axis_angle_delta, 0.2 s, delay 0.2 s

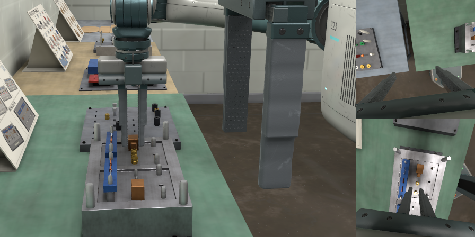R 536 -43 91, 0 0 -100, -100 0 0, 21. L 446 505 277, 0 0 -100, 0 -100 0, 128. Base. Camera 570 937 435, -12 -95 -29, -99 12 1

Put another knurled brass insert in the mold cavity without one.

right position: 1.3 -10.4 3.4; rotation: -0.09 0.03 1.00 2.3
left position: 0.0 -0.1 0.0; rotation: 1.00 -0.07 -0.01 0.1
base: 0.0 0.0 0.0
